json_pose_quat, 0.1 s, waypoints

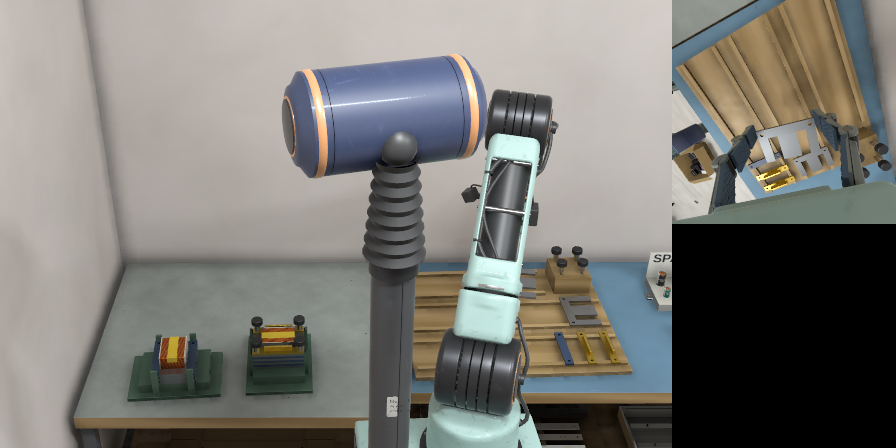R 552 -162 116, 0 1 -100, 98 -21 0, 96. Base. Camera -963 244 1170, 85 -4 -52, -6 -100 -1
{"arm": {"position": [0.552, -0.162, 0.116], "rotation": [0.001, -0.778, -0.629, -0.003], "gripper": 0.096}, "base": [0.000, 0.000, 0.000]}

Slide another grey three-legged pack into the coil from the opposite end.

{"arm": {"position": [0.520, -0.010, 0.136], "rotation": [0.001, -0.961, -0.278, 0.004], "gripper": 0.086}, "base": [0.000, 0.001, 0.000]}
